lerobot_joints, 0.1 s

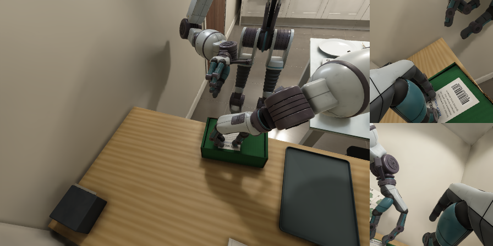R joints 0 32 -35 128 -70 -50 86, 547 -130 1029, 89 -1 -46, 46 -11 88, 16, tips 22 33 153, 23 84 155, 9 54 93. L joints 73 29 -81 82 95 -53 -41, 693 -34 942, 0 -4 -100, -12 99 -4, 24, tips 21 -36 153, 30 -81 154, 6 -80 155. Torso joints 569. Base. Camera 1033 13 1500, -52 -32 -79, -37 92 -13
{"right_j1.pos": 0.3, "right_j2.pos": 31.6, "right_j3.pos": -35.0, "right_j4.pos": 128.3, "right_j5.pos": -69.8, "right_j6.pos": -49.9, "right_j7.pos": 86.5, "right_grip.pos": 13, "right_thumb_x.pos": 21.6, "right_thumb_y.pos": 32.6, "right_thumb_z.pos": 153.2, "right_index_x.pos": 23.0, "right_index_y.pos": 83.6, "right_index_z.pos": 154.9, "right_middle_x.pos": 8.6, "right_middle_y.pos": 54.1, "right_middle_z.pos": 92.6, "left_j1.pos": 72.9, "left_j2.pos": 29.4, "left_j3.pos": -80.5, "left_j4.pos": 81.9, "left_j5.pos": 94.7, "left_j6.pos": -52.6, "left_j7.pos": -40.7, "left_grip.pos": 20, "left_thumb_x.pos": 20.6, "left_thumb_y.pos": -36.0, "left_thumb_z.pos": 153.4, "left_index_x.pos": 29.7, "left_index_y.pos": -80.9, "left_index_z.pos": 154.3, "left_middle_x.pos": 5.8, "left_middle_y.pos": -80.4, "left_middle_z.pos": 154.6, "t1.pos": 569.1, "forward.pos": 0.0, "left.pos": 0.0, "turn_left.pos": 0.0}

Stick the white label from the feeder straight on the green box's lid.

{"right_j1.pos": 0.3, "right_j2.pos": 31.6, "right_j3.pos": -35.0, "right_j4.pos": 128.4, "right_j5.pos": -69.8, "right_j6.pos": -49.9, "right_j7.pos": 86.4, "right_grip.pos": 21, "right_thumb_x.pos": 21.6, "right_thumb_y.pos": 24.6, "right_thumb_z.pos": 153.2, "right_index_x.pos": 22.0, "right_index_y.pos": 91.6, "right_index_z.pos": 154.9, "right_middle_x.pos": 8.6, "right_middle_y.pos": 54.1, "right_middle_z.pos": 92.7, "left_j1.pos": 73.7, "left_j2.pos": 30.1, "left_j3.pos": -79.9, "left_j4.pos": 83.2, "left_j5.pos": 94.8, "left_j6.pos": -53.3, "left_j7.pos": -40.1, "left_grip.pos": 35, "left_thumb_x.pos": 18.6, "left_thumb_y.pos": -22.0, "left_thumb_z.pos": 153.4, "left_index_x.pos": 29.7, "left_index_y.pos": -88.9, "left_index_z.pos": 154.3, "left_middle_x.pos": 5.8, "left_middle_y.pos": -88.4, "left_middle_z.pos": 154.6, "t1.pos": 568.9, "forward.pos": 0.0, "left.pos": 0.0, "turn_left.pos": 0.0}
